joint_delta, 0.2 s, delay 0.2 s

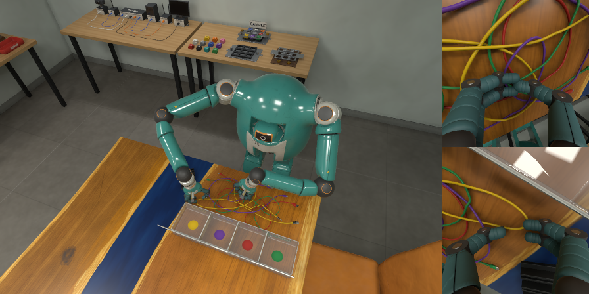R joints 70 67 -81 99 -89 61 -76, 422 -248 764, -10 18 -98, 50 -84 -20, 26, tips 0 -23 130, 12 19 129, -12 21 131. L joints 53 24 -60 108 54 -82 161, 319 -59 766, -5 -34 -94, -16 -93 34, 0, tips 0 6 128, 12 -2 129, -12 -2 129. Torso joints 468. Base. Camera 1056 181 2017, -60 -28 -75, -37 93 -4

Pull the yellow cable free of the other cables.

R512512506512512519511495t500504498i500499501m500497499 L499499500499499502499500t500497499i500501500m500502499 B500500500
